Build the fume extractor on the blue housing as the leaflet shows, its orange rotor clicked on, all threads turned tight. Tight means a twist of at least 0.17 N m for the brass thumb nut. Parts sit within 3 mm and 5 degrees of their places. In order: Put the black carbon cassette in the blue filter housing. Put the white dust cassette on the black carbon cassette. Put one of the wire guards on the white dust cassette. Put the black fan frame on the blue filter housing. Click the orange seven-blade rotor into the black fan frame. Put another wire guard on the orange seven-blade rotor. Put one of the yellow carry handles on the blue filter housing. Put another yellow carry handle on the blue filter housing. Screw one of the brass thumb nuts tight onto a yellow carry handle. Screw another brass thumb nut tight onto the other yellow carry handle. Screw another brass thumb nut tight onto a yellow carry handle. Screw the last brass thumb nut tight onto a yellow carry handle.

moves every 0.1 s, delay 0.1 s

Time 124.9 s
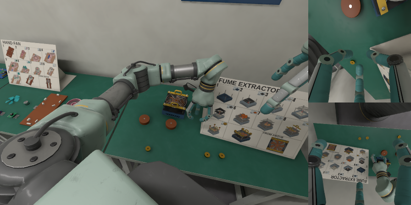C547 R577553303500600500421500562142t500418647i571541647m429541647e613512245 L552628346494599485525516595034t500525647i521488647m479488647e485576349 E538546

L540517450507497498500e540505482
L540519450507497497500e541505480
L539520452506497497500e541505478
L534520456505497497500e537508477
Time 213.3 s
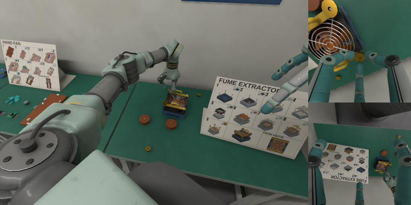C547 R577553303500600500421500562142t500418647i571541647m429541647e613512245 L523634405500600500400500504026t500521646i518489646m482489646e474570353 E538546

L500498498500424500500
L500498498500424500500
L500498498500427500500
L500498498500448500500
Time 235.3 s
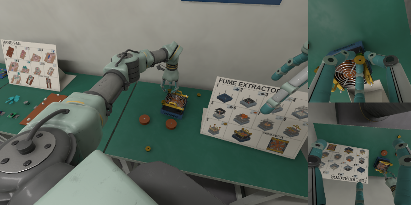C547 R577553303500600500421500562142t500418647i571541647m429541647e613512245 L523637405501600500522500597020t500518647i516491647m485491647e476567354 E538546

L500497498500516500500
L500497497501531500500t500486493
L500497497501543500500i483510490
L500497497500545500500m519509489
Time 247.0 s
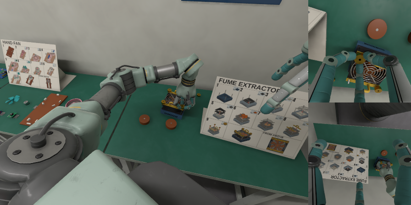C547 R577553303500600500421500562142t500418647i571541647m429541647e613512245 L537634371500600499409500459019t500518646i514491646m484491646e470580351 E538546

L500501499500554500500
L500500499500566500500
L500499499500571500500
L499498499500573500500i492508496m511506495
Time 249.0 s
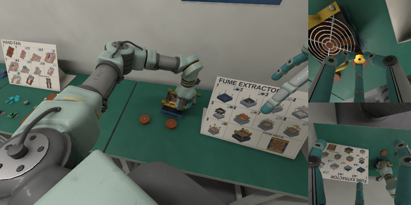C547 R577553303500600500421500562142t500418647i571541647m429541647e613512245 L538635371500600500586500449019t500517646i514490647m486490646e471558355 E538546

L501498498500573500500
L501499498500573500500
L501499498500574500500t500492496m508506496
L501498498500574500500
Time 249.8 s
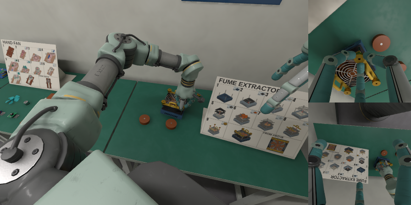C547 R577553303500600500421500562142t500418647i571541647m429541647e613512245 L537635371500600500457500410018t500517646i517492647m486493645e473552355 E538546

L502499497500503500500t500492496i490510494m509500497
L502499497500501500500
hold
hold
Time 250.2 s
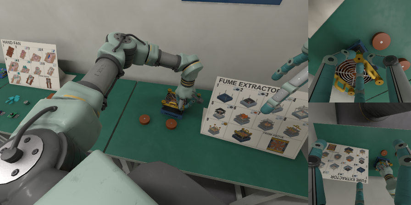C547 R577553303500600500421500562142t500418647i571541647m429541647e613512245 L537635371500600500454500411018t500517646i517492647m486493645e473552355 E538546

hold
L502496497500490500500t500496498i495505497m504500498
L502494498500478500500t500499500i499500500m500500501
Re499501503 L502494498500458500500t500501500i501499500m499499500e502508500
L502495498500442500500t500502500i502499500m498499500
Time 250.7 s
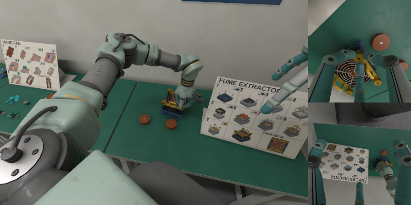C547 R577553303500600500421500562142t500418647i571541647m429541647e613512245 L537635371500600500467500405021t500518647i518492647m485492646e473552355 E538546

L501497498500430500500
L499499498500426500500
L499499498500425500500
L499499498500425500500
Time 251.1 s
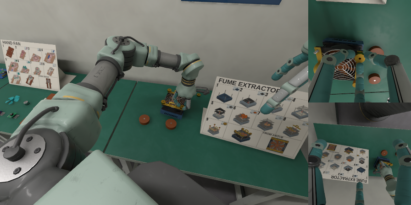C547 R577553303500600500421500562142t500418647i571541647m429541647e613512245 L538634371500600500544500410024t500520646i519491647m483491646e471556355 E538546

L500499498500425500500
L500499498500425500500
L500499499500425500500
L500498499500425500500i500499500
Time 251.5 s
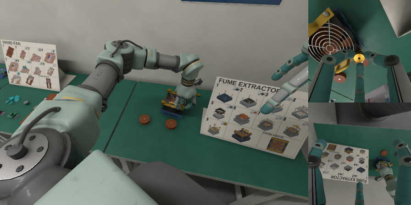C547 R577553303500600500421500562142t500418647i571541647m429541647e613512245 L538634371500600500597500476024t500520646i519491647m483491646e470559355 E538546

L499499498500425500500i499499499m499499500
L499498499500426500500
L499499498500426500500t500501500
L500498499500425500500m500499501
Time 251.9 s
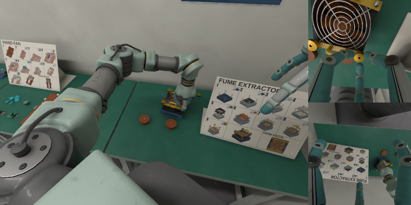C547 R577553303500600500421500562142t500418647i571541647m429541647e613512245 L538634371501600500581500558024t500520646i518491646m483491646e469563355 E538546

L500499498500425500500i500498501
L500498499500425500500
L500499498500425500500e503518497
L500498499500425500500
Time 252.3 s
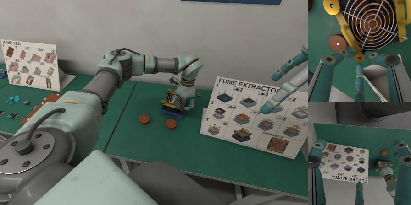C547 R577553303500600500421500562142t500418647i571541647m429541647e613512245 L538634371501600500508500600025t500521646i518489647m483490647e469567354 E538546

L500499498500425500500
L500499499500425500500m499500500
L500499499500425500500
L500499499500425500500
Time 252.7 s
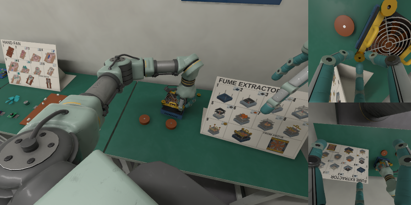C547 R577553303500600500421500562142t500418647i571541647m429541647e613512245 L538634371500600500428500570026t500521646i518489647m482490647e469573353 E538546

L500498498500426500500
L500498498500426500500
L500498498500426500500
L499499499500429500500
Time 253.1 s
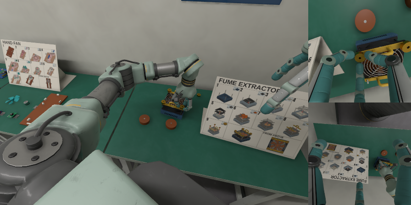C547 R577553303500600500421500562142t500418647i571541647m429541647e613512245 L538634371500600500400500491026t500521646i518489647m482490647e470578352 E538546

L499499499500449500500
L499499499500472500500
hold
hold
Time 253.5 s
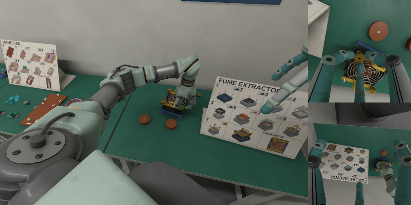C547 R577553303500600500421500562142t500418647i571541647m429541647e613512245 L537634371500600500420500440026t500521646i518489647m482490647e470581351 E538546

hold
hold
L500500498500510500500t500496501i495503500m505502500
L500501498500522500500
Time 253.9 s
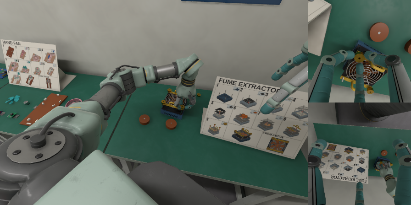C547 R577553303500600500421500562142t500418647i571541647m429541647e613512245 L538634371500600500420500441025t500520646i518489647m482490647e470581351 E538546

L500500499500542500500t500495500i495503500m505502500
L500500499500559500500t500498499i498502499m503501499
L500500499500570500500t500495497i494504496m507503496
L500500499500574500500t500491496i490506494m511506494
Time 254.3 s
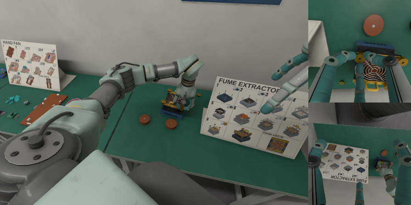C547 R577553303500600500421500562142t500418647i571541647m429541647e613512245 L538635371500600500400500495020t500518647i515491647m484491647e470577353 E538546

L500499499500575500500
L500499499500576500500t500492496i491505495m510505495
L500499499500576500500
L500499499500577500500e503489502
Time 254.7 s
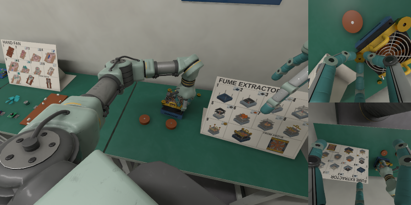C547 R577553303500600500421500562142t500418647i571541647m429541647e613512245 L538635371500600500433500574019t500518646i514491646m485492646e469571354 E538546

L500499499500576500500
L500499498500576500500
L500499498500576500500
L500499498500576500500
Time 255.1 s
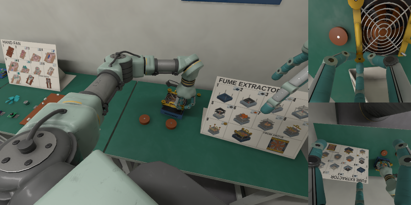C547 R577553303500600500421500562142t500418647i571541647m429541647e613512245 L538635371500600500515500599019t500518646i514491646m485492646e469567355 E538546

L500499498500576500500
L500499498500576500500
L500499498500577500500i492506496m510504496
L500499498500577500500
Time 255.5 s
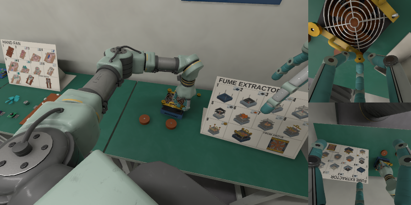C547 R577553303500600500421500562142t500418647i571541647m429541647e613512245 L538634371500600500586500551018t500517646i514490646m485493646e470562355 E538546

L500499499500576500500t500495498i496506497m507501497
L500499499500576500500
L500499499500576500500
L500499499500576500500
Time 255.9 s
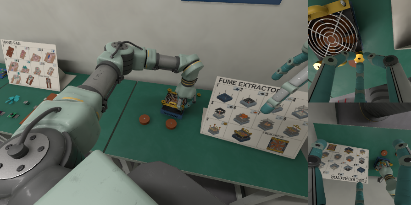C547 R577553303500600500421500562142t500418647i571541647m429541647e613512245 L538634371500600500594500466018t500517646i515491646m485492646e471558355 E538546

L500499499500576500500
L500499499500576500500
L500499499500576500500
L500499499500577500500
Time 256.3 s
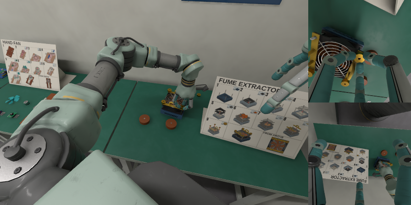C547 R577553303500600500421500562142t500418647i571541647m429541647e613512245 L538635371500600500533500406019t500517646i515491646m485492646e472554355 E538546

L500499499500577500500t500496499i494507497m508501497
L500499499500572500500
L500499499500551500500m508500497
L500500499500528500500i495505497
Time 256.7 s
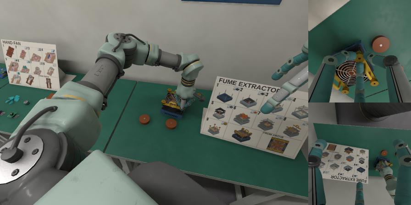C547 R577553303500600500421500562142t500418647i571541647m429541647e613512245 L538634371500600500454500411018t500517646i515492646m485492646e473551355 E538546

Lt500495498
Li494504497m507501498
hold
hold
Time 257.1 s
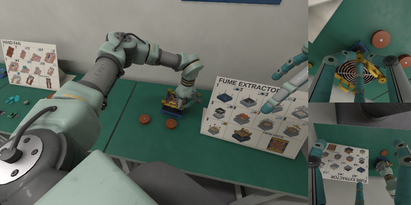C547 R577553303500600500421500562142t500418647i571541647m429541647e613512245 L538634371500600500446500416018t500517646i515492646m486492646e473551355 E538546

L501498498500490500500t500498499i497502499m503500499
L501497498500478500500t500501500i500501500m500500499
L500497498500458500500t500502500i501499500m499499500
L500497498500441500500t500502500i502499500m498499500
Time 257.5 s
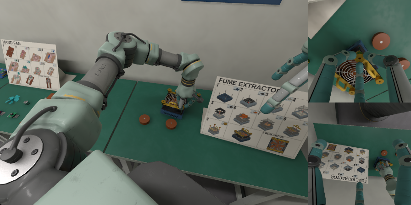C547 R577553303500600500421500562142t500418647i571541647m429541647e613512245 L538634371500600500465500406020t500518646i516492646m485491646e473552355 E538546

L499498498500430500500
L499498498500425500500i501499500m499500500e500513500
L499499499500424500500
L500498499501424500500
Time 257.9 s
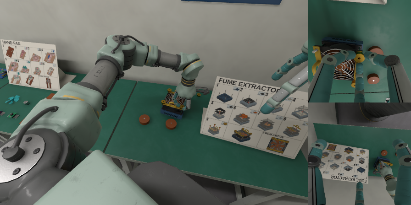C547 R577553303500600500421500562142t500418647i571541647m429541647e613512245 L538634371500600499536499407023t500520646i517491646m484490646e472554355 E538546

L500499499501424500500t500501500i501499500m499500500
L500498499500424500500m499499500
L500499498500424500500
L500498499500424500500
